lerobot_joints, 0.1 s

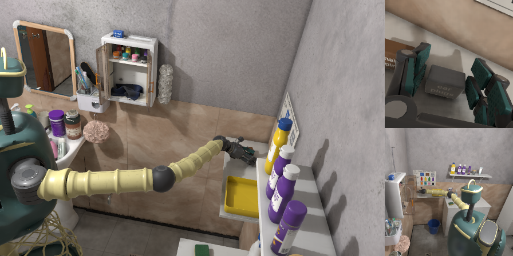R joints 94 31 76 54 36 51 79, 1174 -410 1043, 80 -42 -42, -47 -88 0, 62. Torso joints 629. Base. Camera 14 -1268 2110, 52 65 -55, 82 -57 11
{"j1.pos": 93.9, "j2.pos": 30.9, "j3.pos": 75.9, "j4.pos": 54.1, "j5.pos": 35.9, "j6.pos": 50.7, "j7.pos": 79.3, "grip.pos": 56, "t1.pos": 629.4, "forward.pos": 0.0, "left.pos": 0.0, "turn_left.pos": 0.0}

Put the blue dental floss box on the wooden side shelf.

{"j1.pos": 94.3, "j2.pos": 31.6, "j3.pos": 75.9, "j4.pos": 56.0, "j5.pos": 35.5, "j6.pos": 51.7, "j7.pos": 79.9, "grip.pos": 56, "t1.pos": 629.5, "forward.pos": -0.3, "left.pos": 0.0, "turn_left.pos": 0.0}
